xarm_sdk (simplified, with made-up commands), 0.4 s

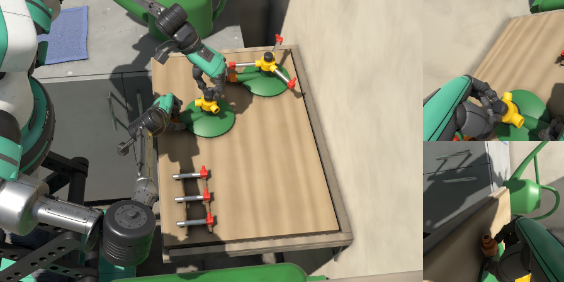R 415 144 38, 63 21 -75, -32 95 0, 9, tips 16 32 123, 15 68 125, 6 45 62, -10 43 56, -22 42 51. L 493 177 117, 0 0 -100, -90 43 0, 3, tips 15 -39 123, 24 -68 125, 7 -46 120, -10 -42 56, -22 -42 51. Base. Camera 436 -788 1191, 4 60 -80, 100 -6 1
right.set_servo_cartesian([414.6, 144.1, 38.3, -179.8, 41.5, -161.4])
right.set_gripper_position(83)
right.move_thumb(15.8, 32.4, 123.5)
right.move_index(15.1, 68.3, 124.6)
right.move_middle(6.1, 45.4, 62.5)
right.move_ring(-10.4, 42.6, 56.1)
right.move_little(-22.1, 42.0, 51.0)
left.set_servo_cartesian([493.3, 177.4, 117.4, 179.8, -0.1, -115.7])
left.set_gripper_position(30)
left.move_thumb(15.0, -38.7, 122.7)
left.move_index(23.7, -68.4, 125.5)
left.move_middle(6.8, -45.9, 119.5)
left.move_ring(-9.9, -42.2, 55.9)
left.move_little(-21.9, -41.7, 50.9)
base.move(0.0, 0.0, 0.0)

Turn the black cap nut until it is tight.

right.set_servo_cartesian([414.9, 144.1, 38.1, -179.8, 41.5, -161.3])
right.set_gripper_position(0)
right.move_thumb(15.8, 49.5, 117.4)
right.move_index(17.8, 50.8, 119.5)
right.move_middle(6.1, 45.0, 62.8)
right.move_ring(-10.6, 42.8, 55.7)
right.move_little(-21.7, 42.0, 51.1)
left.set_servo_cartesian([494.2, 177.7, 119.4, 180.3, -0.3, -121.8])
left.set_gripper_position(4)
left.move_thumb(21.6, -72.1, 104.5)
left.move_index(20.2, -41.1, 114.9)
left.move_middle(5.3, -39.9, 115.8)
left.move_ring(-9.7, -42.9, 55.6)
left.move_little(-21.4, -41.2, 51.4)
base.move(0.2, 0.0, 0.0)
